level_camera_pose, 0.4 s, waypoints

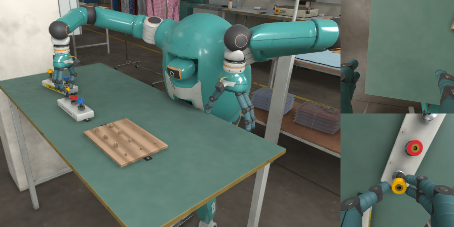R -426 446 1172, 0 100 0, -41 0 -91, 25, tips 0 -22 145, 12 21 147, -12 21 146. L 182 392 801, 0 100 0, -74 0 67, 126, tips 0 75 145, 12 -74 147, -12 -74 147. Camera 531, 1 43 90, 100 -2 0
R393612543500600500459500409025t500500500i500500500m500500500 L546598450500600500426500567126t500500500i500500500m500500500

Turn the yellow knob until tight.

R393611543500600500546500411025i500499500
